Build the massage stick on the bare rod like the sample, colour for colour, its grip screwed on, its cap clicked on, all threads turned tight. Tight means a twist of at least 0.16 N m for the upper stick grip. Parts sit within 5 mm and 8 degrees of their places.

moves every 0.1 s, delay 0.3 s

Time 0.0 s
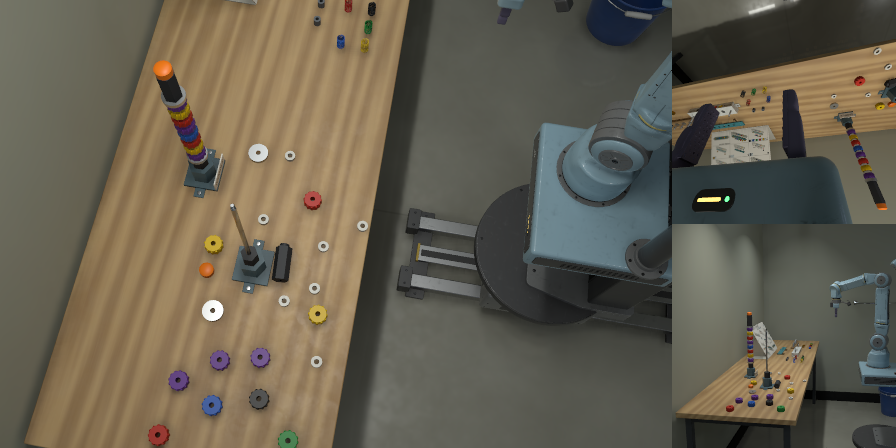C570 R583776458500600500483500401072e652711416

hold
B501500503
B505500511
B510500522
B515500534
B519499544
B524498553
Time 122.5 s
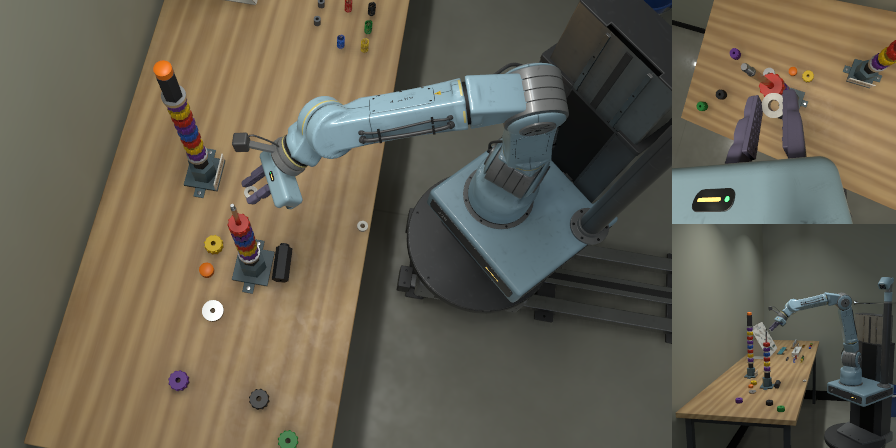C570 R465781372430567477469500595022e582744394

hold
hold
hold
R493502499
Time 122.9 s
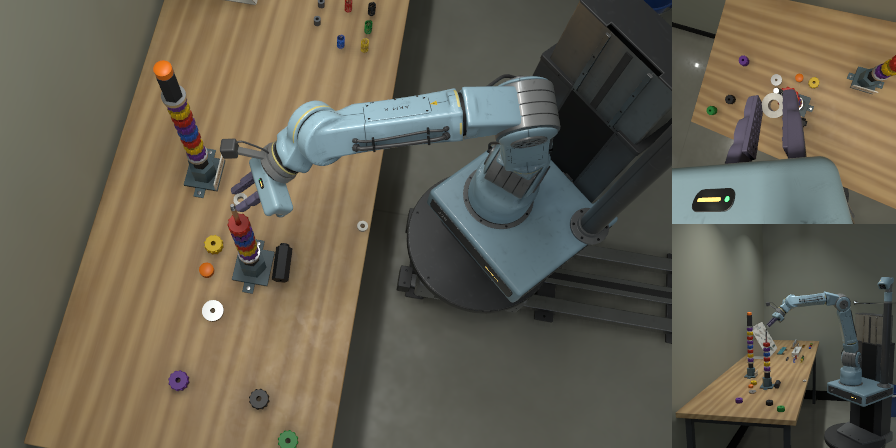C570 R462778369429567477469500595022e580745391

R487504497
R489508497
R496510499
R500512501
R500516500
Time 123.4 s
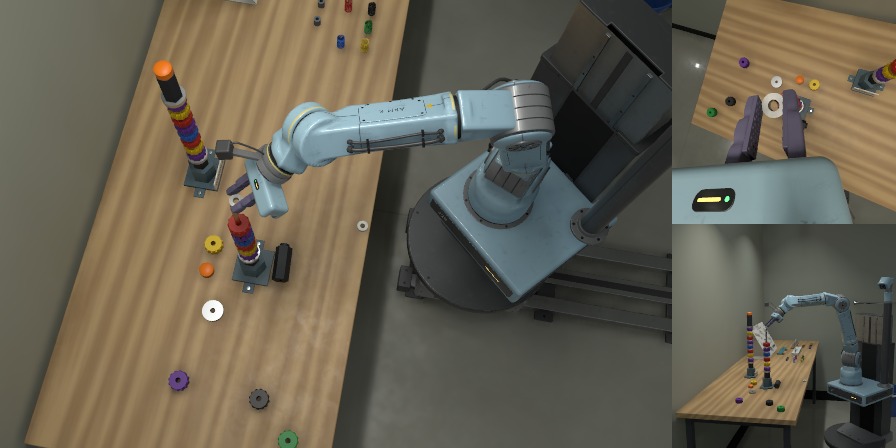C570 R459779368430567477469500595022e576746389

R500522499
R499529500
R500533500
R500532500
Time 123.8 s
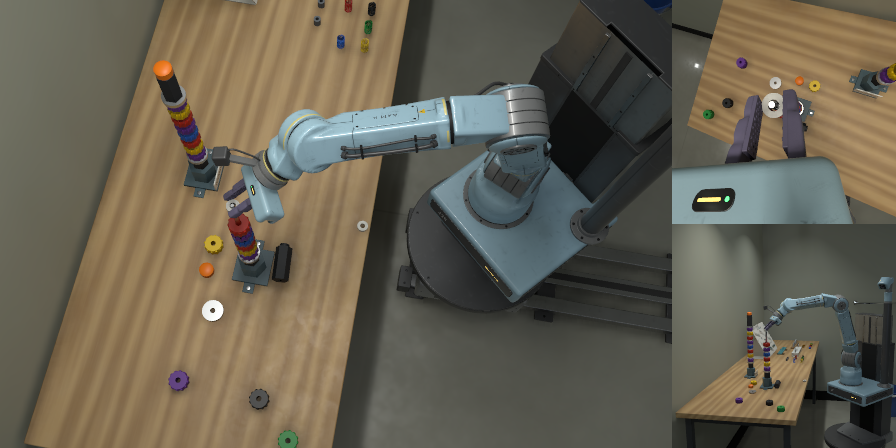C570 R459785368429567477469500595022e576746388

R500524500
R500516501
R501507500
hold
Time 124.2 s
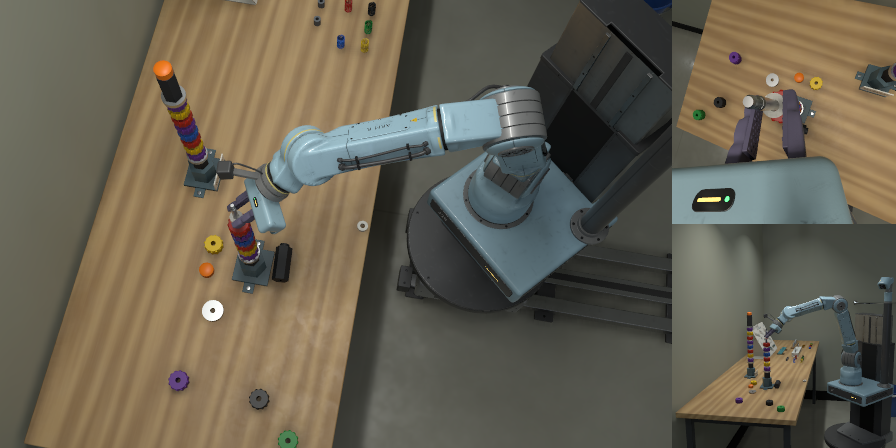C570 R458799368429567477469500595022e574747388

R500500500
hold
R500500500501500500510
R500499501
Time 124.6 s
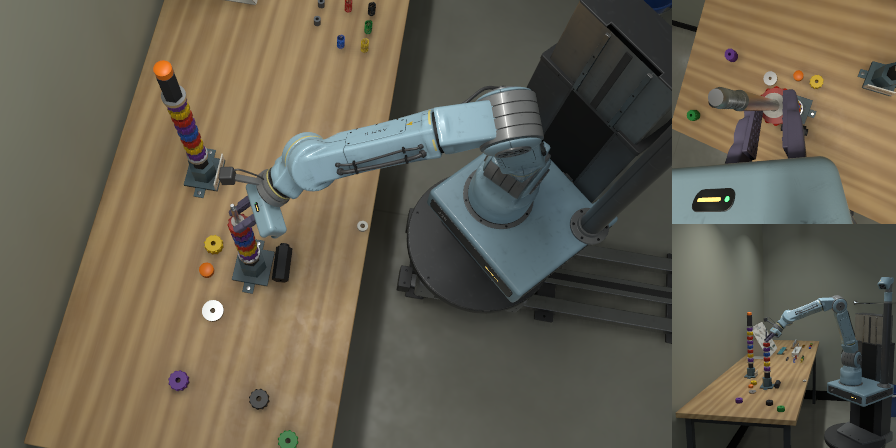C570 R458801368429567476469500595022e574747388

R500499503
R506497506
R515497508500500500520
R522503517500498500500
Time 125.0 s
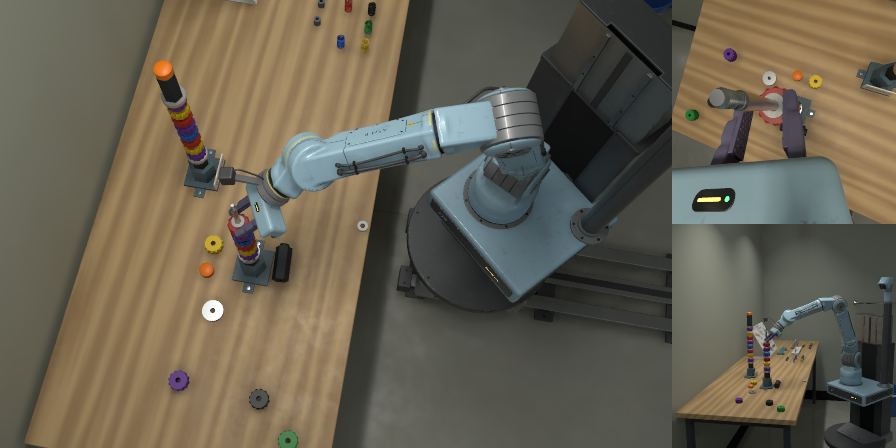C570 R458801368429567477469499595032e574747388

R522513526500495500500
R513520529500493500500
R503525525500493499500
R497530522500492499500
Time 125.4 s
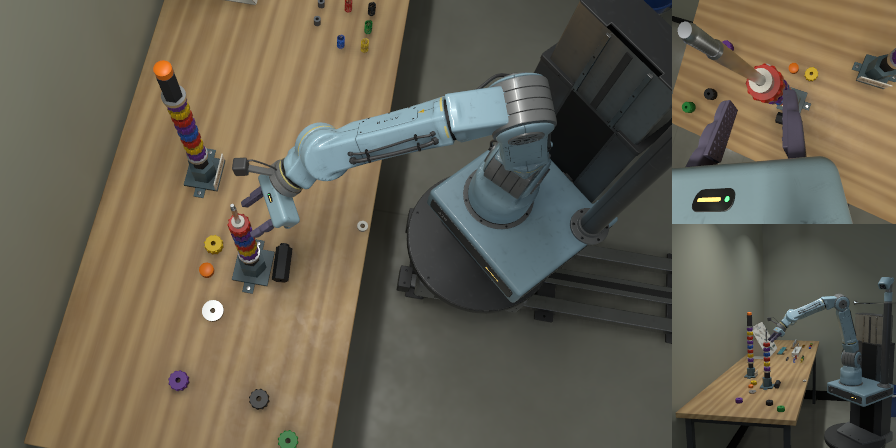C570 R466803375430567475465499594052e580744396

R493534521500490500500
R488538521501488500500
R482542518501486500500
R478545513500485500500
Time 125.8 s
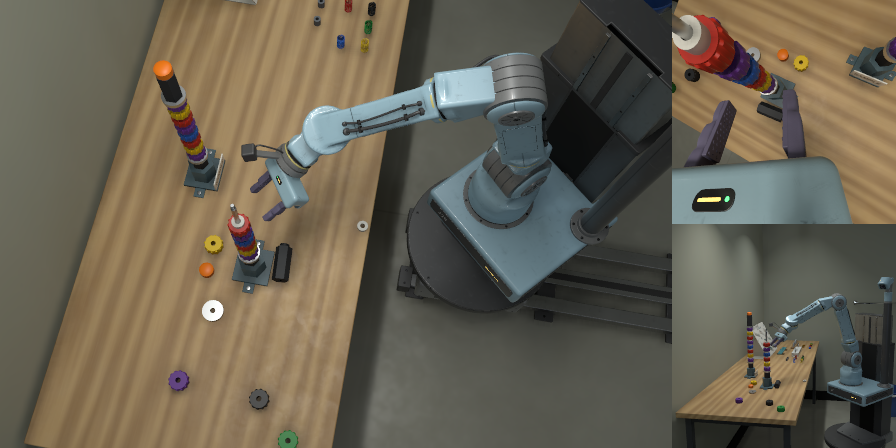C570 R466815385434567466454500589052e573745402

R473547507500484500500
R470546501500484500500
R468544495500485500500
R466541490500486500500
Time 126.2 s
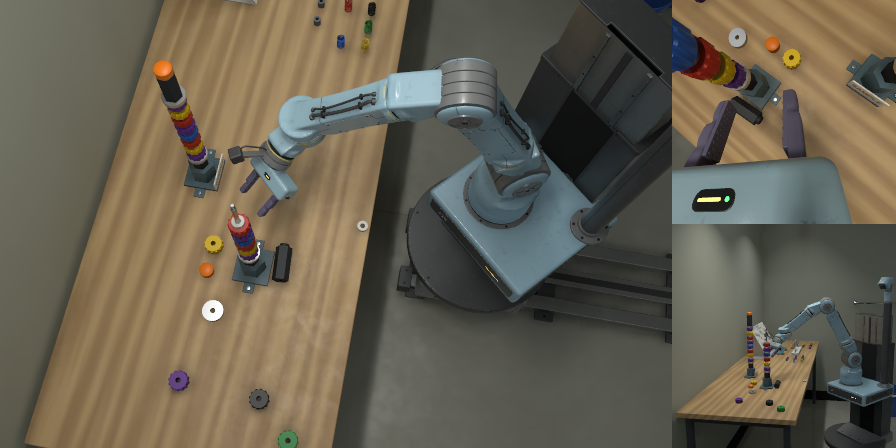C570 R456834391443567453436500577052e552754403

R466537484499487500500
R467534481499489500500
R473527484500493500500
R481519488500496500500
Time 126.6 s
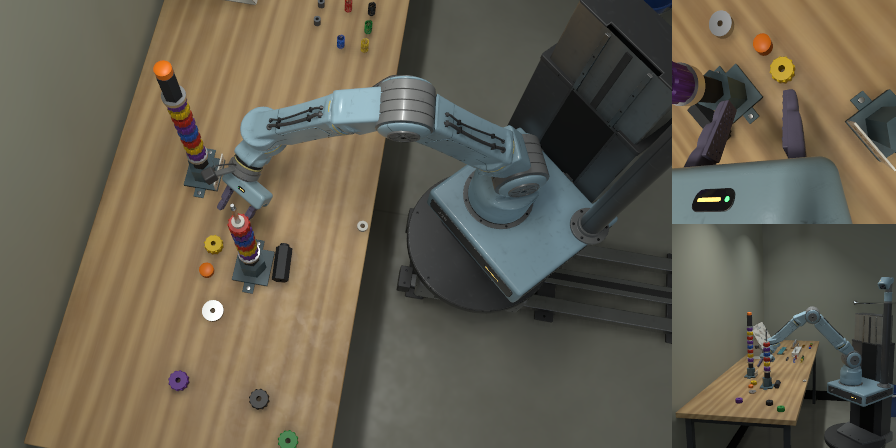C570 R442853387455567441421500561052e531770404

R491509494500498501500
R497503498
R500499500500500500500
R500500500
